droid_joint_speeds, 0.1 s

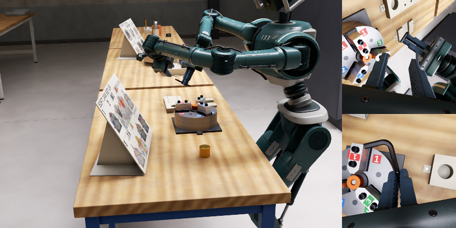R joints 110 50 -111 130 -110 63 64, 433 -133 171, 45 18 -87, 38 -93 0, 6. L joints 92 18 -82 59 136 -87 12, 511 -9 262, -38 -66 -65, -33 -56 76, 34. Torso joints 371. Base. Camera 672 1836 692, -8 -94 -32, -100 9 -2

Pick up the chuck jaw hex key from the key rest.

[-0.10, -0.08, 0.23, -0.64, 0.99, -0.78, -2.30, 1.00, 0.00, 0.02, 0.01, 0.01, 0.00, 0.00, 0.00, 0.69, -0.001, 0.000, 0.000, 0.00]
